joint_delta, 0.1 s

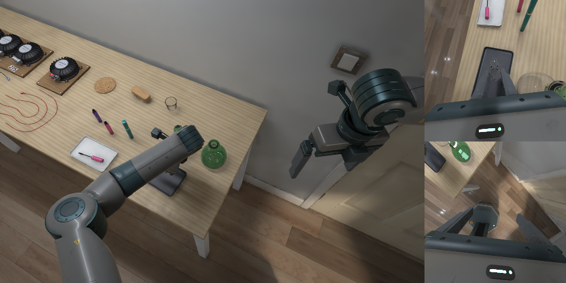R joints 104 36 -83 117 -73 98 -97, 503 -141 344, 0 0 -100, 0 -100 0, 128. L joints 74 29 -92 83 53 -97 127, 709 289 52, 17 47 -87, 95 -33 1, 31. Torso joints 789. Camera 275 156 922, 50 -7 -86, -14 -99 0

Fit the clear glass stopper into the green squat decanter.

L523531569510596506467469
